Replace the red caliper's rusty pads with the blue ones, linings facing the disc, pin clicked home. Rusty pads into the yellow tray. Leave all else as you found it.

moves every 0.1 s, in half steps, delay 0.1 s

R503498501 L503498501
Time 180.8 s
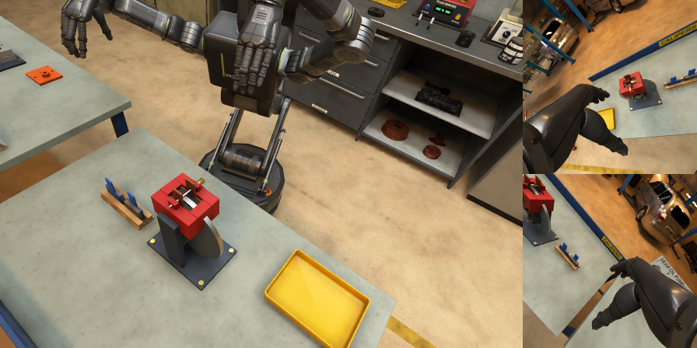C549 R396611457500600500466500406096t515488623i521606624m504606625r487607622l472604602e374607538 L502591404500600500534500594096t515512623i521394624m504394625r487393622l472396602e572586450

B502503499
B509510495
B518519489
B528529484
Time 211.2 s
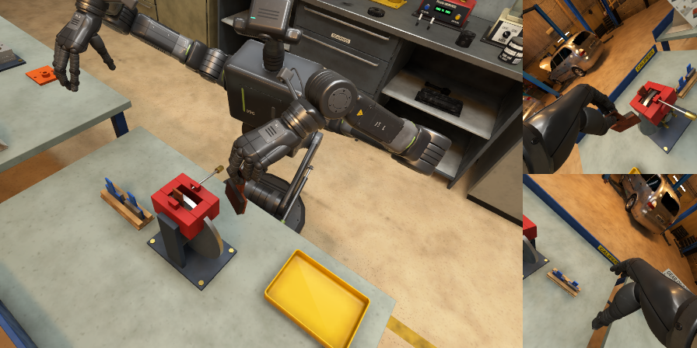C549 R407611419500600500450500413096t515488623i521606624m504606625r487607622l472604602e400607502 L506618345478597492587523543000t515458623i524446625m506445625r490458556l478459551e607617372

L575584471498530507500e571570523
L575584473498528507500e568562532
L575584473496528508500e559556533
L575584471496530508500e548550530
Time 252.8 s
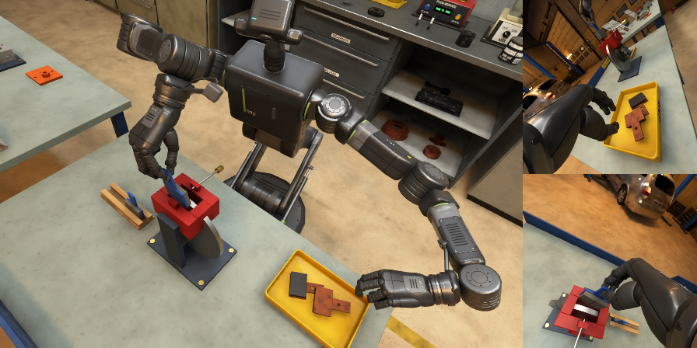C549 R463621352514598488432501427000t516539624i524552625m506553624r490543556l478542551e433595442 L580674314463593505592537488021t515471624i524435625m506435625r490460566l479461560e626648380

hold
R499498504i491472482m498476483
R500502506497494499500
R501506508496488499500
R501506508496488499500
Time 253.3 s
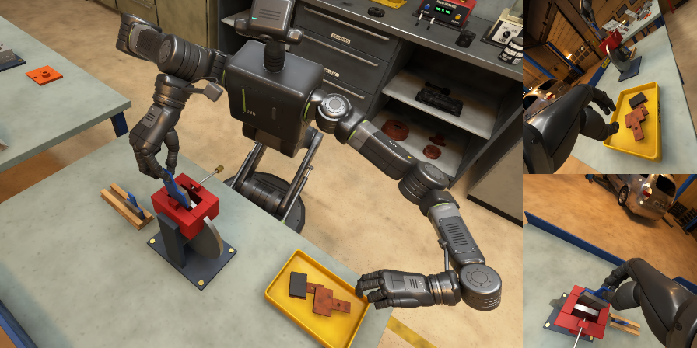C549 R463622353515598487435500424000t516539624i524552625m506552624r490543556l478542551e431596443 L580674314463593505592537488021t515471624i524435625m506435625r490460566l479461560e626648380

R502508506497492499500
R504508505
R499508504
R493504504
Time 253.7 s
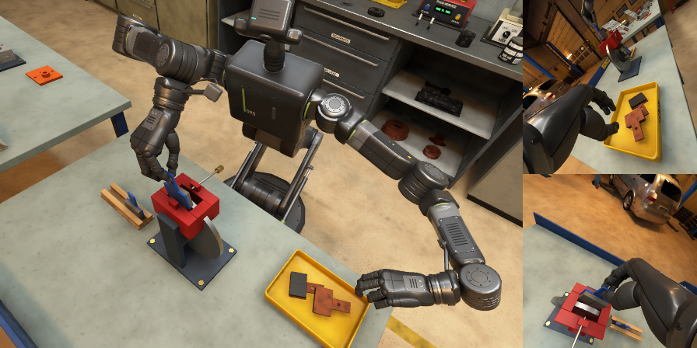C549 R464624353516598487437500422000t516539624i524552625m506552624r490543556l478542551e429597444 L580674314463593505592537488021t515471624i524435625m506435625r490460566l479461560e626648380

R488500502
R488498502
R493498498503500503500
R499498496504500507500
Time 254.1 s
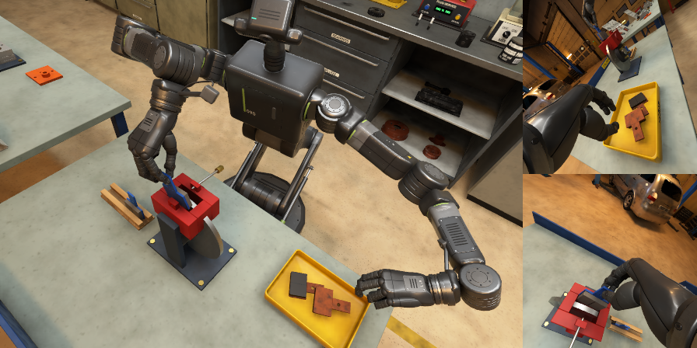C549 R462625353515598488437500422000t516539624i524552625m506552624r490543556l478542551e428598444 L580674314463593505592537488021t515471624i524435625m506435625r490460566l479461560e626648380

R506498494508500510500
R509500495508500510500
R509500495508500510500
R507502496505500509500
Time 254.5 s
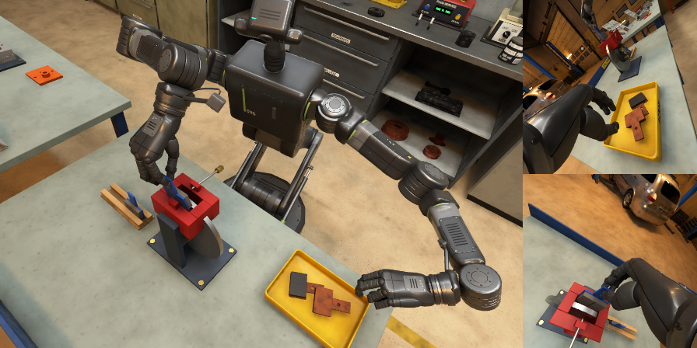C549 R463625351509599493438500422000t516539624i524552625m506552624r490543556l478542551e433597441 L580674314463593505592537488021t515471624i524435625m506435625r490460566l479461560e626648380

R507502496505500509500
R507504496505500509500
R508504497504500507500
R506506500
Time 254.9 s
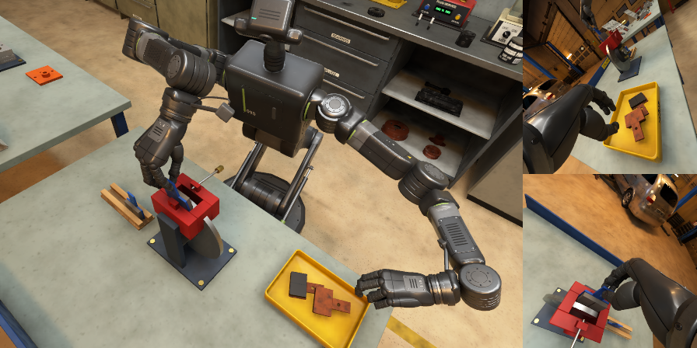C549 R464627350503600497438500422000t516539624i524552625m506553624r490543556l478542551e438596438 L580674314463593505592537488021t515471624i524435625m506435625r490460566l479461560e626648380

R503504503501500502500
hold
hold
hold
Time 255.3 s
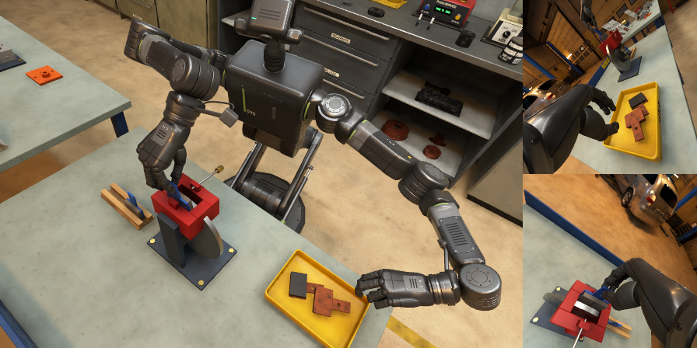C549 R465628350502600498438500422000t516539624i524552625m506553624r490543556l478542551e438597437 L580674314463593505592537488021t515471624i524435625m506435625r490460566l479461560e626648380

R501510504
R503524508
R503536509
R504544507
R502542506t508546469m498477484
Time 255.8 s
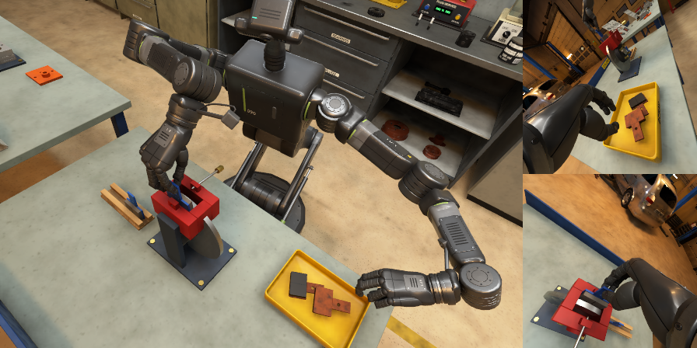C549 R466632351502600497438499422000t516539624i524552625m506552624r490543556l478542551e436598438 L580674314463593505592537488021t515471624i524435625m506435625r490460566l479461560e626648380

R502532506
R500516506
hold
R501496504
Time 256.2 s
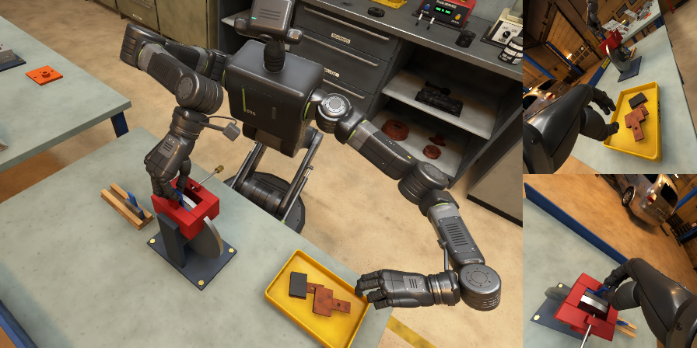C549 R466638352502600498438500422000t516539624i524551625m506552624r490543556l478542551e434600438 L580674314463593505592537488021t515471624i524435625m506435625r490460566l479461560e626648380

hold
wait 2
R499498504t506537479i494479488m499483489
Rt502514495i498492497m499494497
R499498503t500499500i500501500m500501500
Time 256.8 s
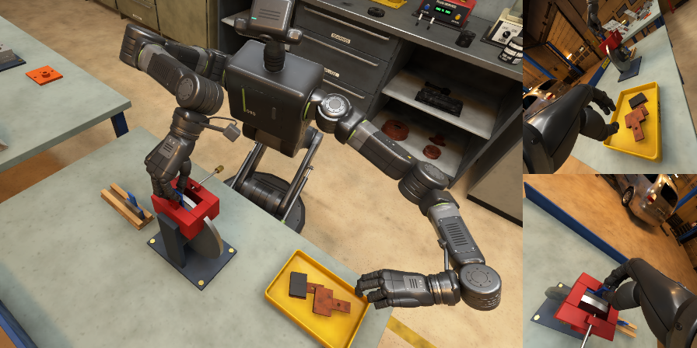C549 R466637352502600498438500422000t516539624i524552625m506552624r490543556l478542551e434600438 L580674314463593505592537488021t515471624i524435625m506435625r490460566l479461560e626648380

Rt500499500
Rt500499500i500502500m501502500
Rt500499500i500502500m500502500
Rt500496500i500507500m500506500r500499501l500499501
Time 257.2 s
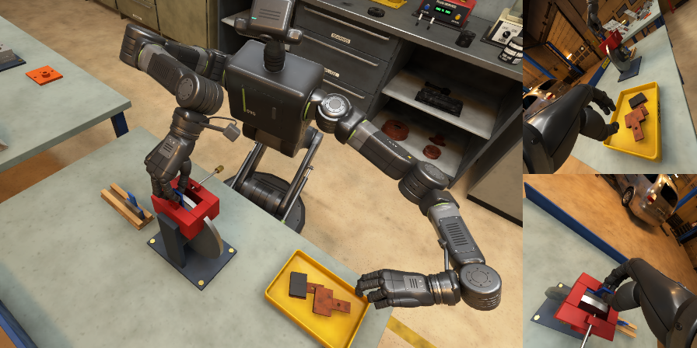C549 R466637352502600498438500422003t515536624i524554625m506554624r490543556l478542551e435600437 L580674314463593505592537488021t515471624i524435625m506435625r490460566l479461560e626648380

Rt500491500i500510500m500510501r501497503
Rt500493500r500498506l501498505
Rt500496500l501499504
Rr500500503l501498504
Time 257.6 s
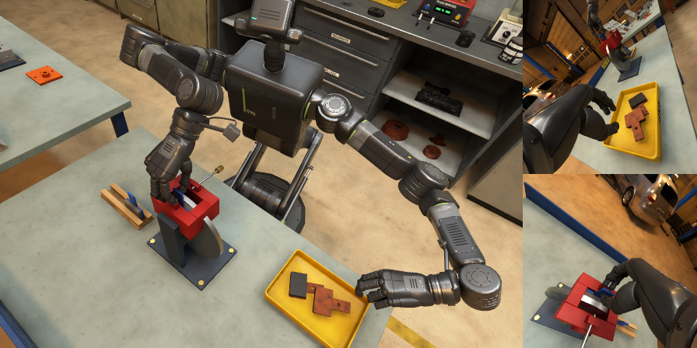C549 R466638352502600498438500422020t515528624i524564625m506564625r490540560l478540554e435600437 L580674314463593505592537488021t515471624i524435625m506435625r490460566l479461560e626648380

Rt500501500i499501500r500500502l501498503
Rr500500502l501499503
Rr500500502
Rr500500502
Rr500500502l500501501
Rr500500502
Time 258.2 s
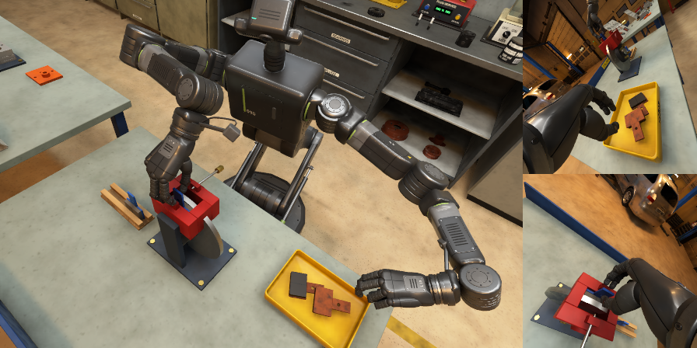C549 R466638352502600498438500422020t515529624i523565625m506565625r490540565l479539559e435600437 L580674314463593505592537488021t515471624i524435625m506435625r490460566l479461560e626648380

hold
R499488504l500500501
R499470504
R497448505
R492432509
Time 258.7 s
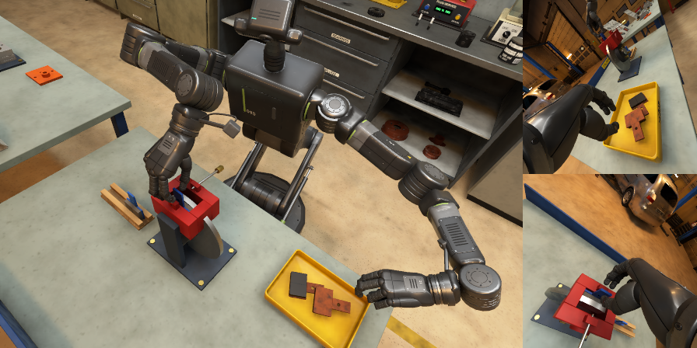C549 R466633352502600498438500422020t515529624i523565625m506565625r490540566l479539560e436598438 L580674314463593505592537488021t515471624i524435625m506435625r490460566l479461560e626648380

R473448521
R443486544501500502500
R420526558
R412544565
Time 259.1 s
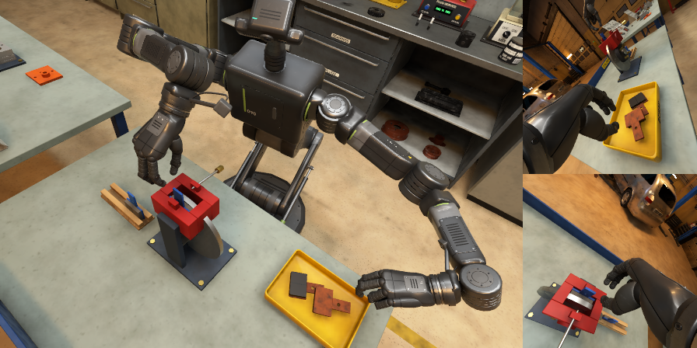C549 R457629359501600498438499422020t515529624i523565625m506565625r490540566l479539560e428597445 L580674314463593505592537488021t515471624i524435625m506435625r490460566l479461560e626648380

R417554561
R425562559503500501500
R430570555e437534557
R435576551e444534554
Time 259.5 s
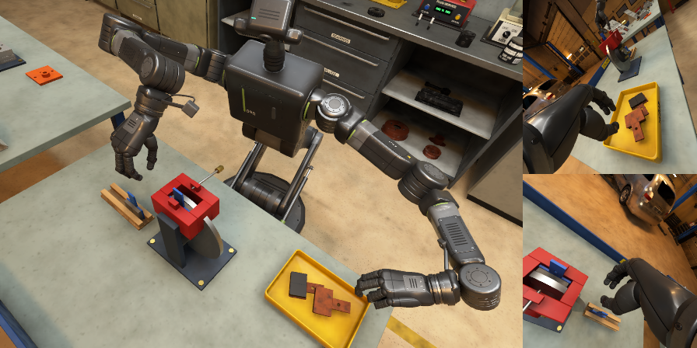C549 R442641370501600499438500422020t515529624i523565625m506565625r490540566l479539560e413603457 L580674314463593505592537488021t515471624i524435625m506435625r490460566l479461560e626648380

R436582549
R437584546
R442588542501500502500
R449586538
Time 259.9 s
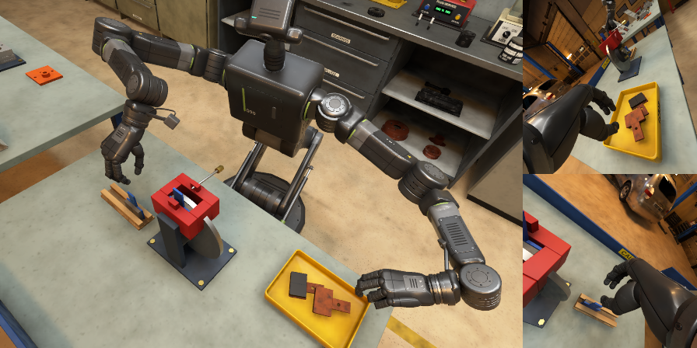C549 R429658379501600499438499422020t515529624i523565625m506565625r490540566l479539560e403612467 L580674314463593505592537488021t515471624i524435625m506435625r490460566l479461560e626648380

R463582529
R477570520
R489552510
R496534506
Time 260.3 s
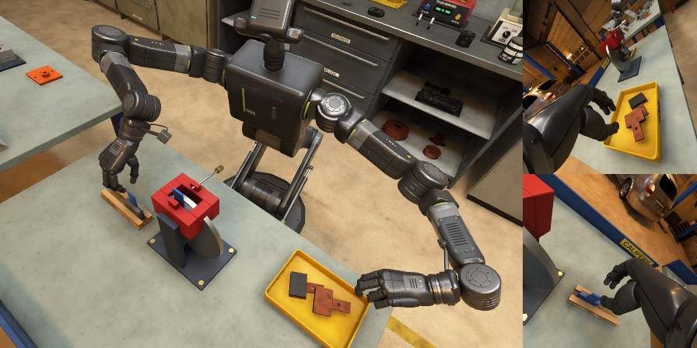C549 R424672383500600499438499422020t515529624i523565625m506565625r490540566l479539560e399619472 L580674314463593505592537488021t515471624i524435625m506435625r490460566l479461560e626648380

R499518503
R501510502
R499504503
hold
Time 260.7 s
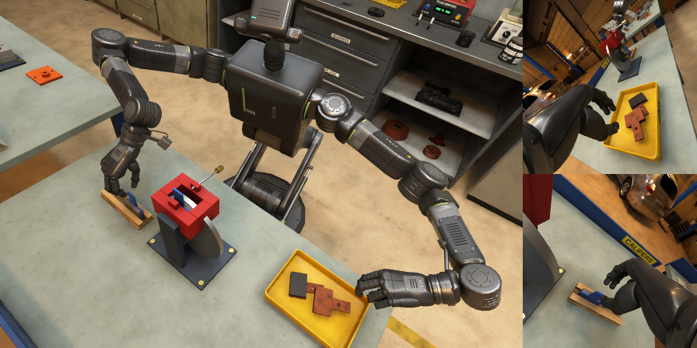C549 R424676383500600499438499422020t515529624i523565625m506565625r490540566l479539560e399621471 L580674314463593505592537488021t515471624i524435625m506435625r490460566l479461560e626648380

R499498503
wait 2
R499510503
R499522503
R499532504
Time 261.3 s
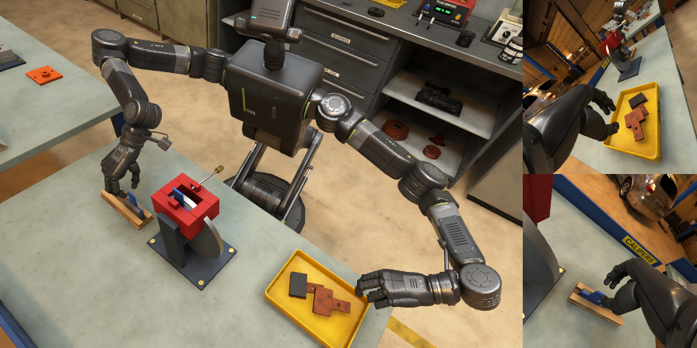C549 R424678383500600499438499422020t515529624i523565625m506565625r490540566l479539560e398622471 L580674314463593505592537488021t515471624i524435625m506435625r490460566l479461560e626648380

R499530504e502504493
R499528504e501504496
R499520503500500500500e502504493
R501512502e499510496
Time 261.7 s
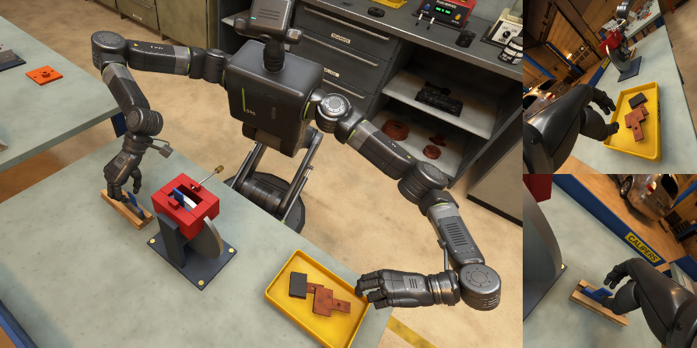C549 R424684383500600499438499422020t515529624i523565625m506565625r490540566l479539560e398623471 L580674314463593505592537488021t515471624i524435625m506435625r490460566l479461560e626648380

hold
hold
hold
Rt500505500i500495500m500495500
hold
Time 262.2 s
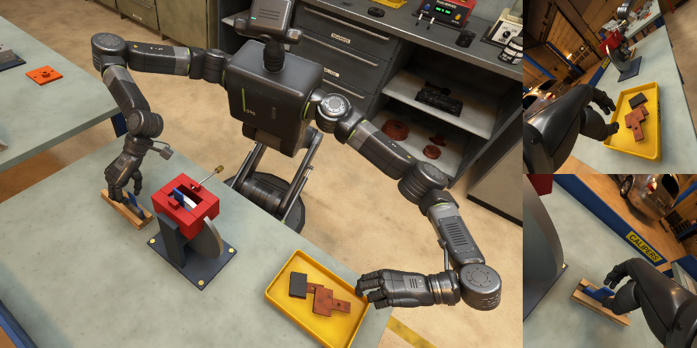C549 R424684383500600499438500422019t515530624i523564625m506564626r490540566l479539560e398624471 L580674314463593505592537488021t515471624i524435625m506435625r490460566l479461560e626648380

Ri500495500m500495500
Rt500504500i500495500m500494500
Rt500504500i500495500m500495500
Rt500504500i500495500m500494500
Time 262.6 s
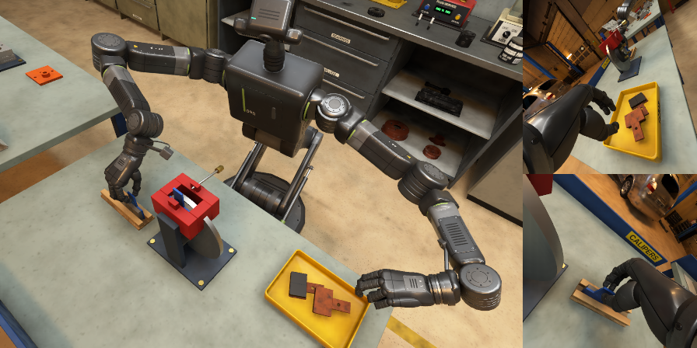C549 R424684383500600499438500422006t515536624i523557626m506557626r490540566l479539560e398624471 L580674314463593505592537488021t515471624i524435625m506435625r490460566l479461560e626648380

Rt500504500i500495500m500494500
Rt500501500i500495500
Rt501511496i499495498m500495497l500500499
Rt504532485i497487493m499487491r500500497l500500498
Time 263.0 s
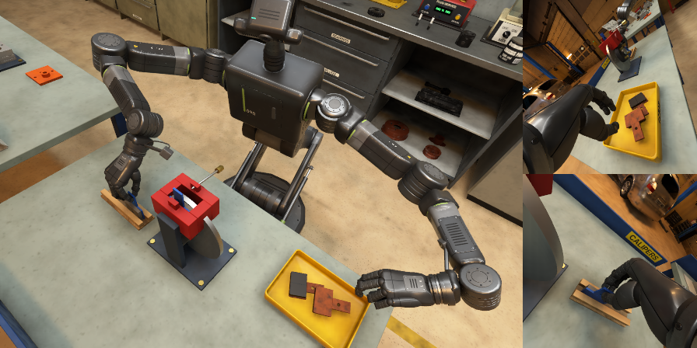C549 R424684383500600499438499422001t515536625i524553626m506553626r490540566l479539560e398624471 L580674314463593505592537488021t515471624i524435625m506435625r490460566l479461560e626648380

Rt507547469i495479487m498479484l501500497
Rt508549465i494476486m497476483r500500497
Ri494475486m496475483r500500497l501501497
Rt508547466r500500497
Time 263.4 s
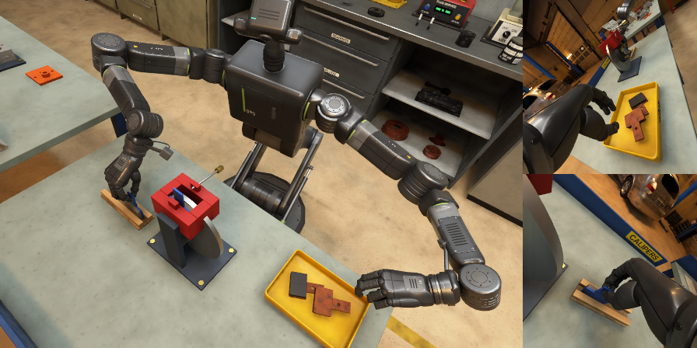C549 R424684383500600499438499422000t516540623i523553625m506553625r490540563l479539556e398624471 L580674314463593505592537488021t515471624i524435625m506435625r490460566l479461560e626648380

Rl500500498
Rr500500497l500500498
hold
Rr500501497l500501498
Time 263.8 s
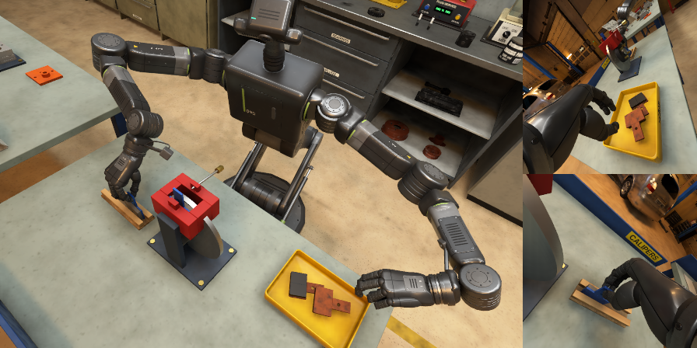C549 R424684383500600499438499422000t516540623i523554625m506553625r490540559l479540554e398624471 L580674314463593505592537488021t515471624i524435625m506435625r490460566l479461560e626648380

hold
R499486503
R499470503r500501499l500501499
R499450503
R499438504
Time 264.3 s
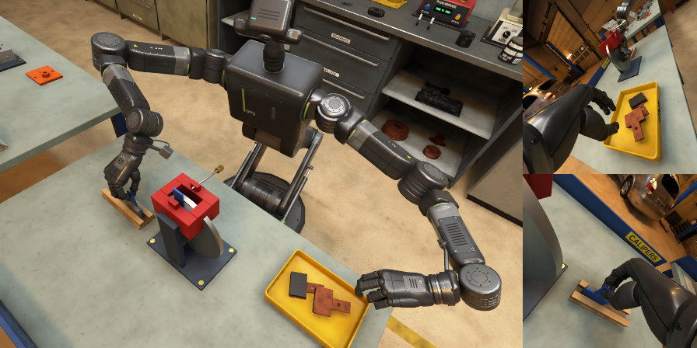C549 R424681383500600499438499422000t516540623i523554625m506553625r490541557l478541552e398622471 L580674314463593505592537488021t515471624i524435625m506435625r490460566l479461560e626648380

R503428503i494474485r499501499l500501499
R511414501
R525404500499500498500
R542400499497500497500e520450491
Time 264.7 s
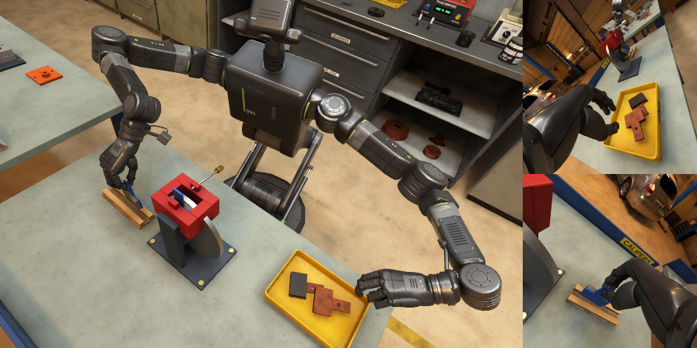C549 R425667383500600499438499422000t516540623i523554625m506553625r490542556l478542551e400616472 L580674314463593505592537488021t515471624i524435625m506435625r490460566l479461560e626648380

R552400499496500495500e526450483
R558398497e529448480
R558400497499500496500e533448479
R556402498496500495500
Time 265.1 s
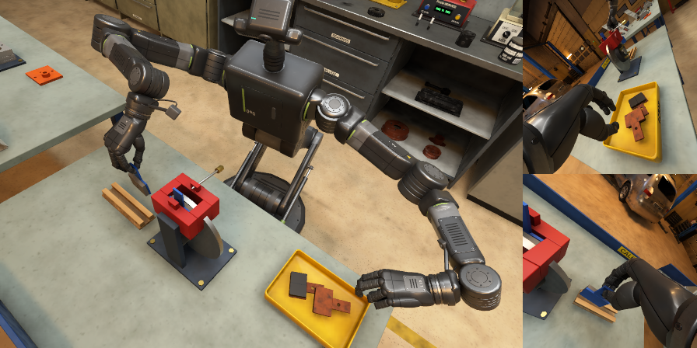C549 R436647382503600497438500422000t516540623i523554625m506553625r490542556l478542551e406605468 L580674314463593505592537488021t515471624i524435625m506435625r490460566l479461560e626648380

R556402498496500495500t507546468r500501499
R556402498496500495500
R556400498496500495500
R556400498
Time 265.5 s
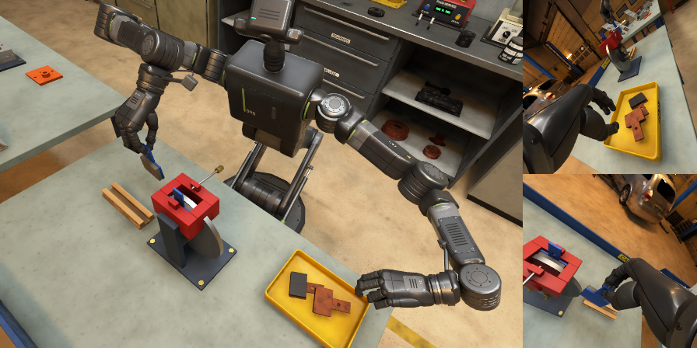C549 R447628381506600495438500422000t516540623i523554625m506553625r490543556l478542551e413596464 L580674314463593505592537488021t515471624i524435625m506435625r490460566l479461560e626648380

R555402494497498497500
R558406489496498495500
R555424469494500494500
R554452440494500494500e566476451
